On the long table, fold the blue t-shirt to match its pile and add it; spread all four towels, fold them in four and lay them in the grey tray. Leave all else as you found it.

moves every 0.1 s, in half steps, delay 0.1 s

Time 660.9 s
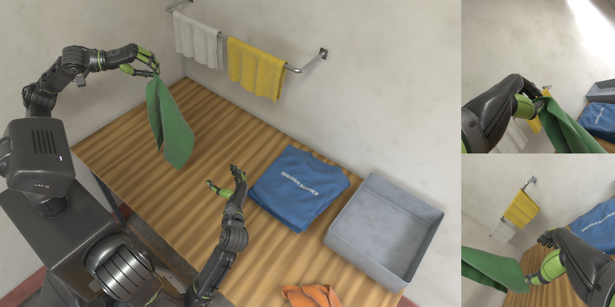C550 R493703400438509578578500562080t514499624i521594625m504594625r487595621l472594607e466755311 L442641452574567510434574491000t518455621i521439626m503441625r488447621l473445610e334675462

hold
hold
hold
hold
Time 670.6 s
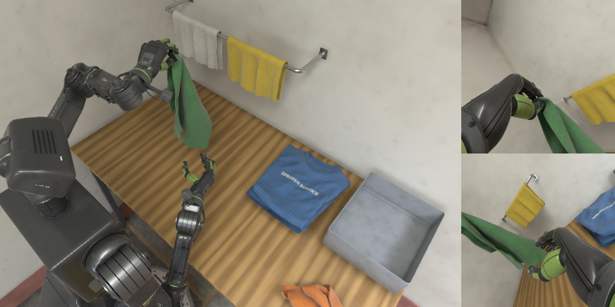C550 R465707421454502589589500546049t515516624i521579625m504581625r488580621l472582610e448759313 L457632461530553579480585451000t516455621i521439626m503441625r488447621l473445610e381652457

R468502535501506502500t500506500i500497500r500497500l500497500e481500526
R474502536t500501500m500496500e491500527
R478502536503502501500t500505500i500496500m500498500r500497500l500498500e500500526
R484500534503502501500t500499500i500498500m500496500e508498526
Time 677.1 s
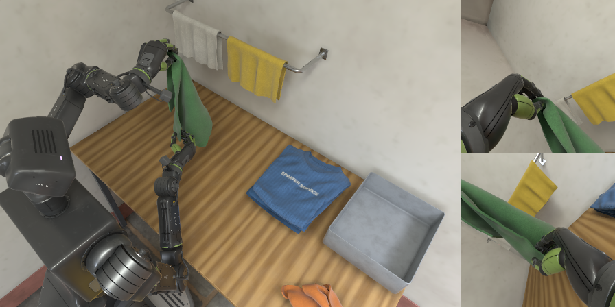C550 R451711452459500591591499541008t516538623i521560625m504564625r487560621l472562609e453755337 L456632461531553579480585451000t516455621i521439626m503441625r488447621l473445610e381652457

Rm500496501
Rt501507498i500495499m500499500r500496500l500496500
Rt502517494i500491497m500497498l501496500
Rt500502500i500499500m500499500r500496500l501496500
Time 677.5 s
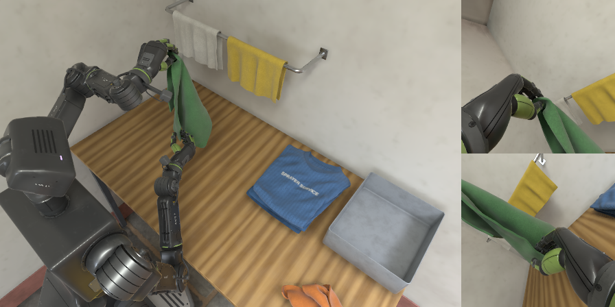C550 R451711452459500591591499541003t516539623i521557625m504559625r487557621l472559610e453755337 L456632461531553579480585451000t516455621i521439626m503441625r488447621l473445610e381652457

R501498497t501508497i499496498m500496499
Rt502517493i499491496m500494498r500498500l500498500
Rt502519492i499489496
Rt503522490i499487495m500494498
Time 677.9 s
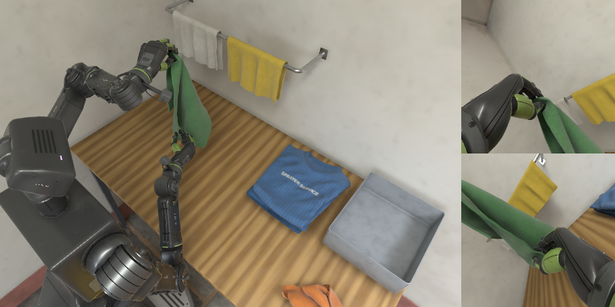C550 R451711452459500591591499541001t515541622i521558624m504556624r487554621l473556610e454755337 L456632461531553579480585451000t516455621i521439626m503441625r488447621l473445610e381652457

Rt504528485i499483493m500493497r500499500l500499500
Rt504530484i499481492m500492497
Rr500499500l500499500
Ri500480492r500499500l500499500
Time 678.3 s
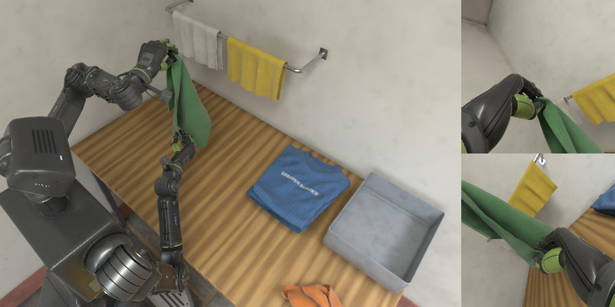C550 R451711452459500591591499541000t514542622i518559625m503555624r487553621l472555610e454755336 L456632461531553579480585451000t516455621i521439626m503441625r488447621l473445610e381652457

Rt506530483m501491496r500498500l500499500
Rl500499500
Rt507531483l500499500
Ri504479491
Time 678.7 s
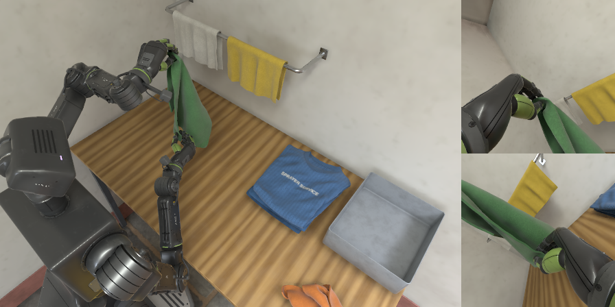C550 R451711452459500591591499541000t513542622i516559625m503555624r487551621l472554610e454755336 L456632461531553579480585451000t516455621i521439626m503441625r488447621l473445610e381652457

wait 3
Ri502478491l500499500
hold
R507498496496498498500m501491496 L496500501499502498500
R513500491493496493500 L492502505497504499500
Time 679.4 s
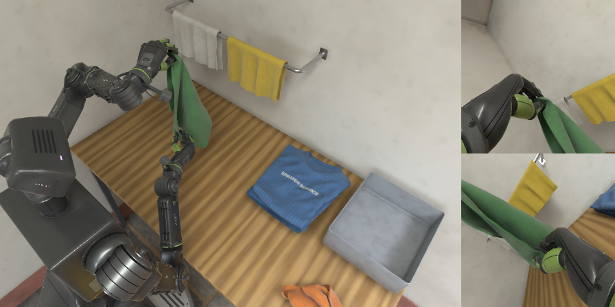C550 R451711452458501591591499542000t514542623i518558625m503555624r487551621l472553610e455754336 L456632461531553579481585451000t516455621i521439626m503441625r488447621l473445610e381652457

R518500488491496489500 L490506511497504502500
R520498487491496489500t506532483m501491496r500499500 L490508511497504502500
R521498489490496488500 L490508511497504502500
R521500489490496488500e559480495 L489506509497506502500
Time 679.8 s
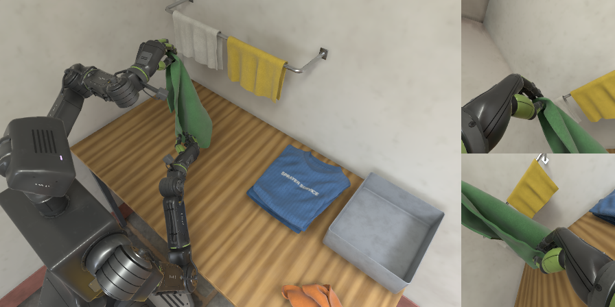C550 R455711450456510589590496544000t514541623i518558625m504555625r487551621l472553610e465752335 L454634464533555577478583449000t516455621i521439626m503441625r488447621l473445610e377655459

R523498487488496486500e569472493 L487510513496506501500e471510510
R525496486488496486500m501490496e571468492 L488512515496506501500
R527496487487494484500e567466492 L488514515495506503500
R528498489486494483500 L488516518495508503500
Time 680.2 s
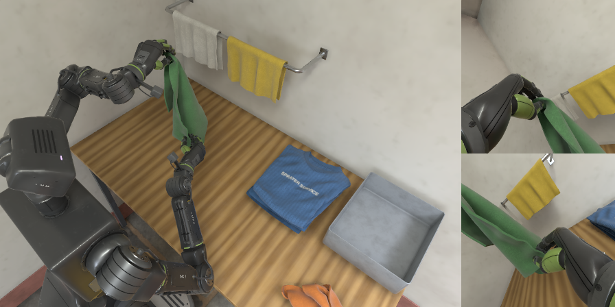C550 R462712447455524586587490548000t514541623i518558625m505555625r487550621l472553610e480746333 L452638467536559573474581447000t516455621i521439626m503441625r488447621l473445610e371657462

R530496488486494483500i502477491m500490495l500499500 L488516518494508502500
R532494486484494482500t505533482 L487518520494508502500
R535494487484494482500r500499500 L487522520494508502500
R536494489482494480500 L485524522494508502500
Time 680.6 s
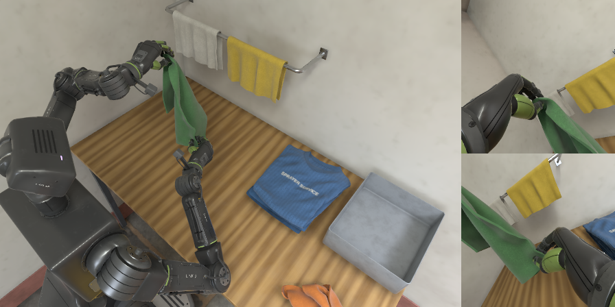C550 R469712445455540580583485554000t513541623i516558626m504554625r487550621l472552610e492737332 L450643472539563568469578445000t516455621i521439626m503441625r488447621l473445610e364662464

R537494488483494478500m501490495 L486526523493508504500
R539490486486496475500 L488528525493510504500
R542488487485498474500 L489532527493510504500
R541484490485500474500e541448497 L488536529492510505500
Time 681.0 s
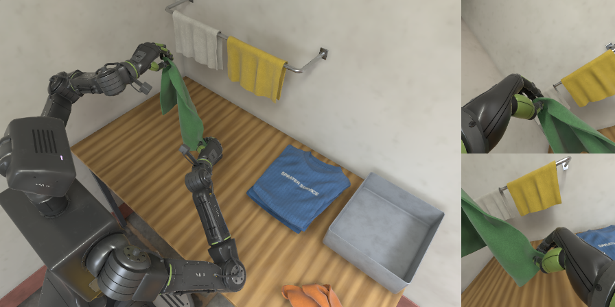C550 R478711442462556573578477558000t514541623i516558626m504554625r487549621l472552610e501728330 L447649478541567562463574444000t517455621i521440626m503441625r488447621l473445610e356668465

R542482491487500473500 L489540531492510505500
R545480492487498473500 L489542531492510505500
R543478493485498474500 L493542529492510505500e463522498
R540476495485500474500i504477490 L494542528493510504500e466516496
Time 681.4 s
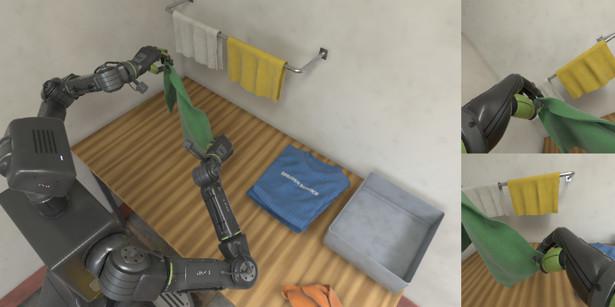C550 R489708441473570566572469562000t514541623i516558626m504554625r487549621l472552610e508717329 L445659485542573554455569443000t517455621i521440626m503441625r488447621l473445610e347674465

R536476496487500473500 L496540524493508504500
R531476496488500474500 L497540521492508505500
R529476497489500476500 L499536517493508504500
R524474501491502475500l500499500 L500534514494508506500
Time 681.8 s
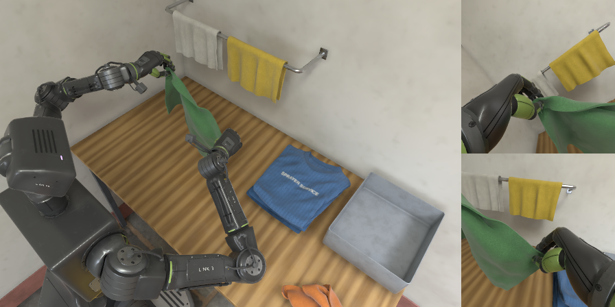C550 R497704440488580559565461566000t515541623i519558626m504553625r487549621l472552610e512709331 L445669490543577547449564442000t517456622i521440626m503442625r488447621l473445610e342677464

R522474500492504477500 L500534512494508506500r500501500
R520472501493504478500 L499530513495508503500
R519472500494502480500 L499528513495506503500
R517472501494502480500 L501528509496506505500
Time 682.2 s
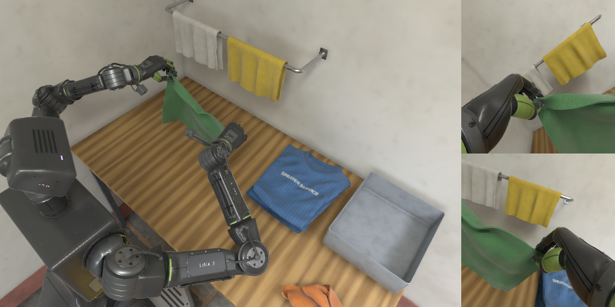C550 R502698441503584554559455567000t516542623i519558626m504553625r487549621l472551610e513703334 L445676493542581542444559442000t517456622i521440626m503442625r488448621l473445610e339680464

R517472501495504482500 L503526508498506504500
R514472500495504484500 L503524508498506504500
R511472502495502484500 L502522506495506503500t503472484
R510474501495502484500 L502522506495504503500
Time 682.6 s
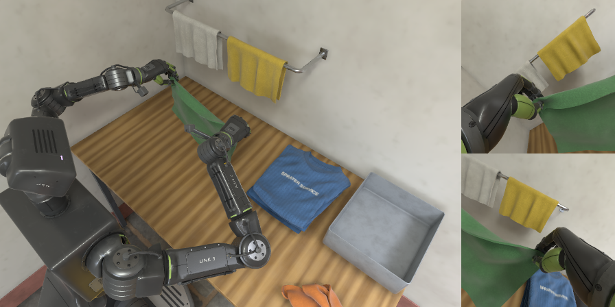C550 R505694441513585551555451568000t516542623i519558626m504553625r487549621l472551610e514698337 L446682495541583538440556444000t517456622i521440626m503442625r488448621l473445610e338682464

R510474501496502486500 L502520506498504504500
R510474501496502486500 L504520502498506504500
R507482500498502489500 L503512501
L500504500
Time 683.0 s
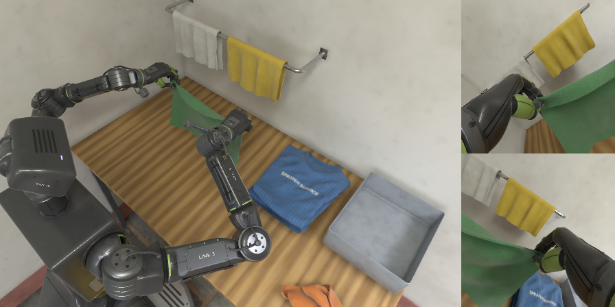C550 R508689442523585548551448569000t516542623i519559626m504553625r487549621l472551610e514694339 L446687496540585535436553444000t517456622i521440626m503442625r488448621l473445610e338683464

hold
hold
hold
hold
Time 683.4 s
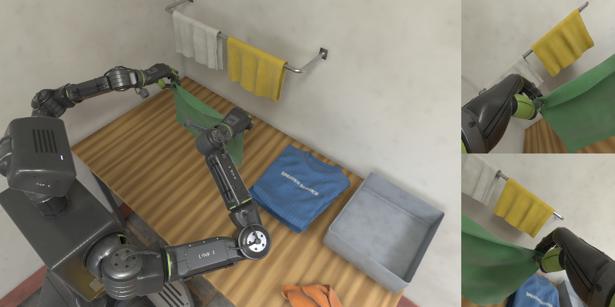C550 R508688442524585548550447568000t516542623i519559626m504553625r487549621l472551610e514694339 L446687496541585535436553445000t517456622i521440626m503442625r488448621l473445610e338683463

L501496494
L503496493
hold
hold
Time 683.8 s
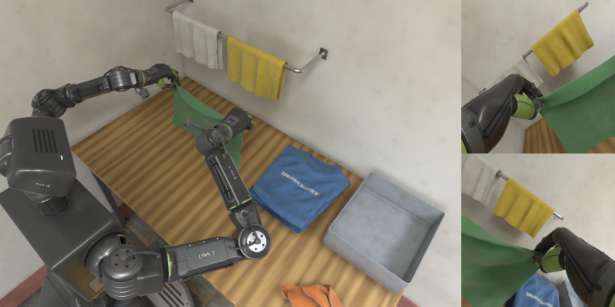C550 R508688442524585548550447568000t516542623i519559626m504553625r487549621l472551610e514694339 L447687496540585535436553445000t517456622i521440626m503442625r488448621l473445610e338683464

hold
hold
hold
hold
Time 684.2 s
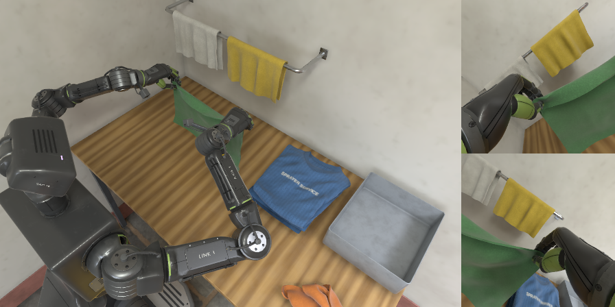C550 R508688442524585548550447568000t516542623i519559626m504553625r487549621l472551610e514694339 L447687496541585535436553445000t517456622i521440626m503442625r488448621l473445610e338683464

hold
hold
hold
hold
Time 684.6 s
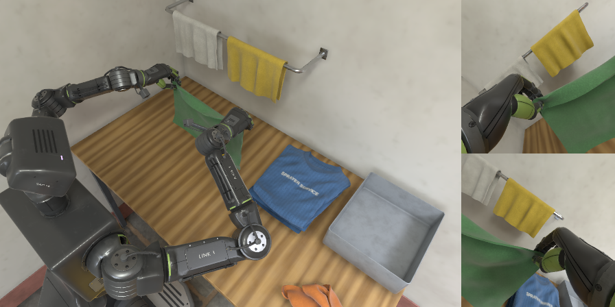C550 R508688442524585548550447568000t516542623i519559626m504553625r487549621l472551610e514694339 L447687496541585535436553445000t517456622i521440626m503442625r488448621l473445610e338683464

hold
hold
hold
hold
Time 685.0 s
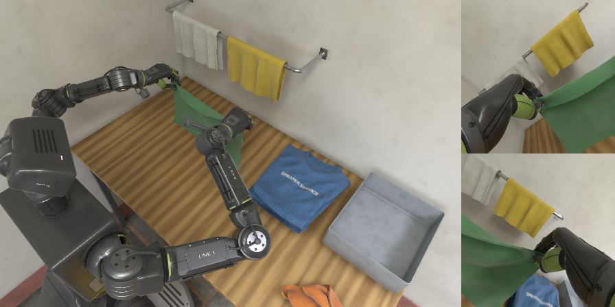C550 R508688442524585548550447568000t516542623i519559626m504553625r487549621l472551610e514694339 L447687496541585535436553445000t517456622i521440626m503442625r488448621l473445610e338683464

hold
hold
hold
hold
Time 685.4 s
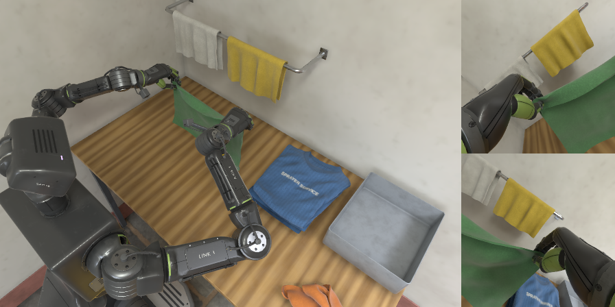C550 R508688442524585548550447568000t516542623i519559626m504553625r487549621l472551610e514694339 L447687496541585535436553445000t517456622i521440626m503442625r488448621l473445610e338683464

hold
hold
hold
hold
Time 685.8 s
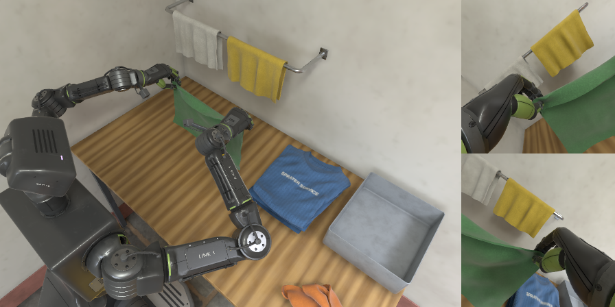C550 R508688442524585548550447568000t516542623i519559626m504553625r487549621l472551610e514694339 L447687496541585535436553445000t517456622i521440626m503442625r488448621l473445610e338683464

hold
hold
R499500498 L499500498
R504508507 L502510506e503498501
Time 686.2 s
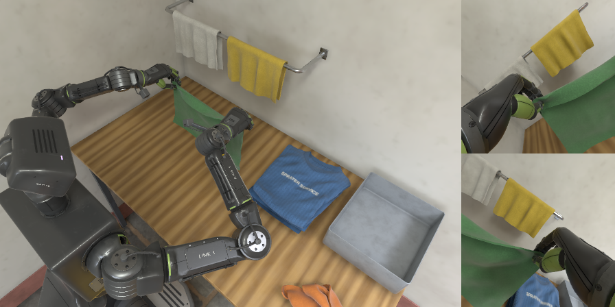C550 R508689443524585548550447568000t516542623i519559626m504553625r487549621l472551610e514694339 L447687496541585535436553445000t517456622i521440626m503442625r488448621l473445610e338683464

R508518516499500498500e497502507 L505520516
R508524519 L508524519
R507522517 L508526519
R506524513 L505528516
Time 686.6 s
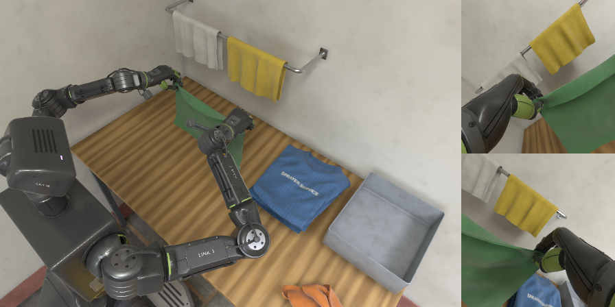C550 R510694447524585547550447569000t516542623i519559626m504553625r487549621l472551610e513695341 L448693501540585535436553444000t517456622i521440626m503442625r488448621l473445610e338684464

R505522511499502498500 L502526513
R502526511 L500528512
R502528511 L500528512
R501530509 L499532510
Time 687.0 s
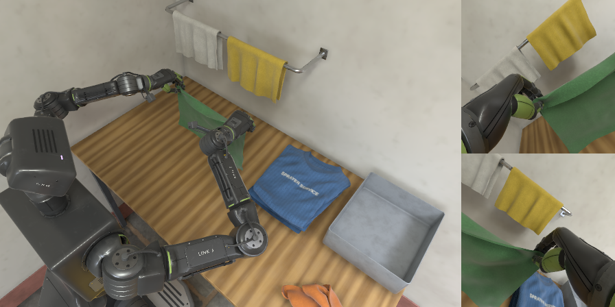C550 R511700449525585546550448569000t516542623i519559626m504553625r487549621l472551610e512698342 L448699504540585535436553445000t517456622i521440626m503442625r488448621l473445610e338687463

R500530507501500497500 L500532507
R501532504501502497500 L499532506
R499532503 L498532504
R497534499 L496534501
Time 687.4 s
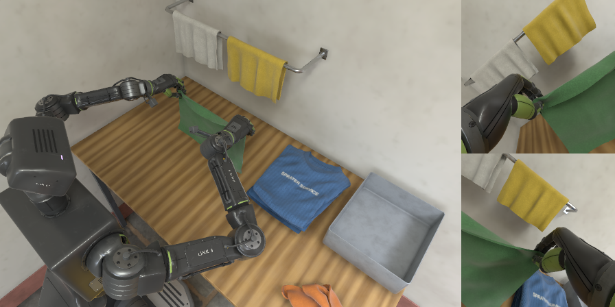C550 R511707451527585546550447568000t516542623i519559626m504553625r487549621l472551610e510703343 L448707506540585535436553445000t517456622i521440626m503442625r488448621l473445610e338690463

R494536494501500497500e497516495 L493536497
R490538488e498518487 L486536490
R484538479502500499500e498524482 L481538482
R478542474503500498500 L476538475
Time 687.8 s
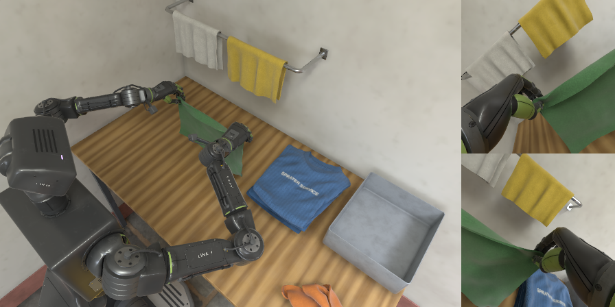C550 R508717449528584547549446568000t516542623i519559626m504553625r487549621l472551610e510707340 L445717504541585535436553445000t517456622i521440626m503442625r488448621l473445610e334693461

R475542469 L473538470
R474542467502500499500 L475538469499500503500
R475542469502500499500 L475538469
R475542469 L475538469498500501500
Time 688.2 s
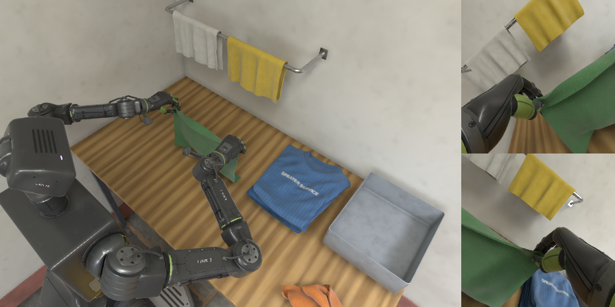C550 R503725443529583548548444567000t516542623i519559626m504553625r487549621l472551610e508714334 L440725498540585534435553445000t517456622i521440626m503442625r488448621l473445610e328696459

R475540469502500499500 L475538469497500502500
R473538465e494522476 L474538467
R471540464502500499500e494522473 L471538466498500504500
R471538464e491524472 L473536465498500504500
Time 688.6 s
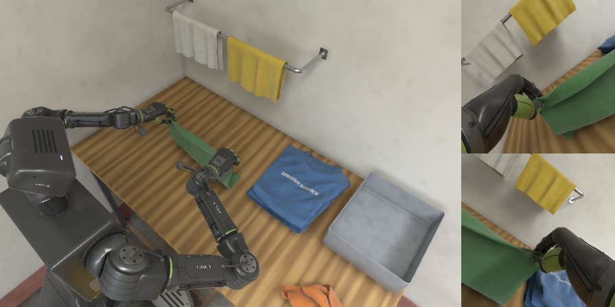C550 R496735435530582549548443567000t516542623i519559626m504553625r487549621l472551609e507720329 L433734491538586533435550444000t517456622i521440626m503442625r488448621l473445610e323698456

R470538462e490526473 L471536464498500504500
R470538462503500501500e490522473 L471536464
R471536464 L471534466498500504500
R471534464 L473534465
